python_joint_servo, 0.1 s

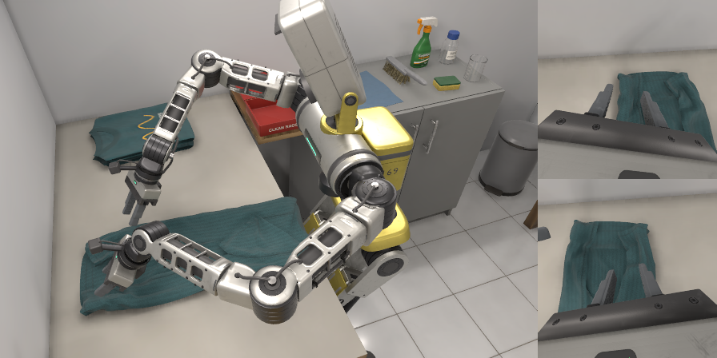R joints 107 23 -118 87 -98 46 52, 593 -67 900, 51 19 -84, 32 -95 -2, 40. L joints 84 32 -86 80 -121 55 40, 656 132 904, 65 -17 -74, -26 -97 -1, 49. Torso joints 336. Base. Camera 423 779 1748, -18 -71 -68, -97 25 -1
right.servo_j([1.875, 0.409, -2.060, 1.518, -1.713, 0.809, 0.909])
right.gripper.move(0.040)
left.servo_j([1.466, 0.566, -1.504, 1.391, -2.108, 0.966, 0.699])
left.gripper.move(0.049)
torso.move(0.336)
base.move(0.000, 0.000, 0.000)

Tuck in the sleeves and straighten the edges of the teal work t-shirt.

right.servo_j([1.809, 0.373, -2.054, 1.400, -1.758, 0.732, 0.871])
